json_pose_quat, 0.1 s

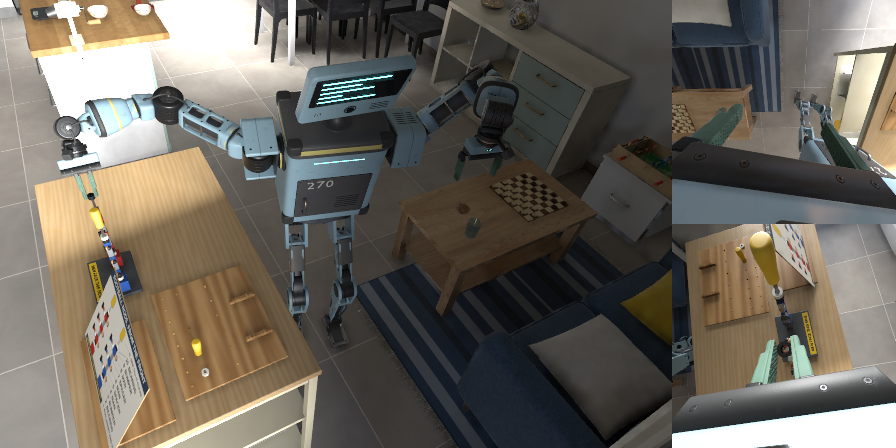R 50 -779 349, 52 13 -84, 25 -97 0, 19. L 334 367 513, 0 0 -100, 0 -100 0, 110. Base. Camera 1307 -389 1403, -67 23 -71, 25 97 8
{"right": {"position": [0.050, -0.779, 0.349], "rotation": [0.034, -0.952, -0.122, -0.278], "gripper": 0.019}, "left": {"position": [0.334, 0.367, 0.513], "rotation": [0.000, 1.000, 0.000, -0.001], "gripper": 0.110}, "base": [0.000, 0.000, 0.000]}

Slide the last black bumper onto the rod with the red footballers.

{"right": {"position": [0.050, -0.779, 0.337], "gripper": 0.000}}
